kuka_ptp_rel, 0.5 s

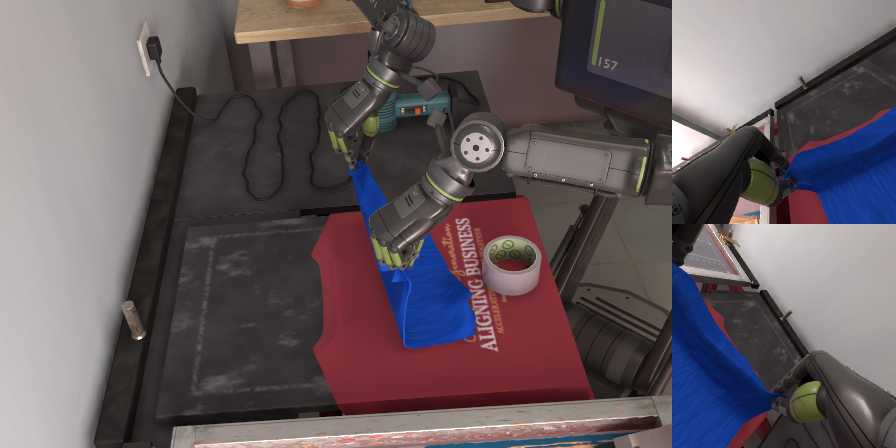R joints 98 66 -96 127 57 -90 82, 443 -298 174, -4 -8 -100, 92 -38 -1, 0, tips 16 37 126, 20 53 126, 6 45 63, -10 43 56, -22 42 51. L joints 89 8 -86 73 -115 61 -141, 587 -88 175, 2 -2 -100, -85 52 -3, 1, tips 16 -32 125, 18 -51 126, 7 -45 63, -10 -43 56, -22 -42 51. Torso joints 396. Camera 1164 428 946, -50 -55 -66, -68 72 -8

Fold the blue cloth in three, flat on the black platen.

R: PTP_REL {A1 -8.25, A2 -1.07, A3 -3.74, A4 -7.05, A5 -14.28, A6 8.14, A7 3.38}
L: PTP_REL {A1 -5.79, A2 -7.35, A3 -2.20, A4 -14.92, A5 -3.98, A6 -11.11, A7 -4.15}
L: GRIP(0.0)
